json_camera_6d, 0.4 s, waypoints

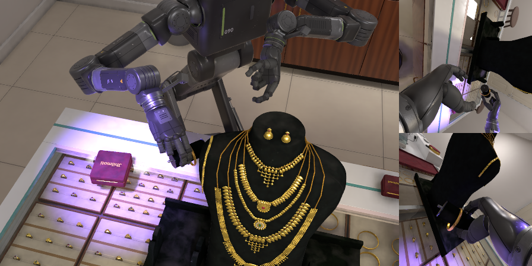R -50 62 1171, 19 87 46, 44 34 -83, 36, tips 16 22 124, 24 73 125, 7 73 125, -10 43 56, -22 42 51. L 155 -133 1281, -69 52 -50, -35 -85 -40, 64, tips 15 -7 124, 23 -86 126, 6 -87 125, -10 -40 66, -21 -39 60. Camera 1111, 1 -68 -73
{"right": {"position": [-0.050, 0.062, 1.171], "rotation": [0.878, -0.359, 0.317, 0.439, 0.340, -0.832], "gripper": 0.036, "thumb": [0.016, 0.022, 0.124], "index": [0.024, 0.073, 0.125], "middle": [0.007, 0.073, 0.125], "ring": [-0.010, 0.043, 0.056], "little": [-0.022, 0.042, 0.051]}, "left": {"position": [0.155, -0.133, 1.281], "rotation": [0.630, 0.104, -0.770, -0.350, -0.847, -0.400], "gripper": 0.064, "thumb": [0.015, -0.007, 0.124], "index": [0.023, -0.086, 0.126], "middle": [0.006, -0.087, 0.125], "ring": [-0.010, -0.040, 0.066], "little": [-0.021, -0.039, 0.060]}}

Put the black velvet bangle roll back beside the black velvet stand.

{"right": {"position": [-0.085, 0.135, 1.139], "rotation": [0.980, -0.148, 0.136, 0.190, 0.452, -0.872], "gripper": 0.022, "thumb": [0.019, 0.051, 0.114], "index": [0.022, 0.057, 0.121], "middle": [0.006, 0.058, 0.120], "ring": [-0.010, 0.043, 0.055], "little": [-0.022, 0.042, 0.051]}, "left": {"position": [0.177, -0.144, 1.293], "rotation": [0.629, 0.104, -0.771, -0.348, -0.849, -0.398], "gripper": 0.064, "thumb": [0.015, -0.007, 0.124], "index": [0.023, -0.086, 0.126], "middle": [0.006, -0.087, 0.125], "ring": [-0.010, -0.040, 0.066], "little": [-0.022, -0.039, 0.059]}}
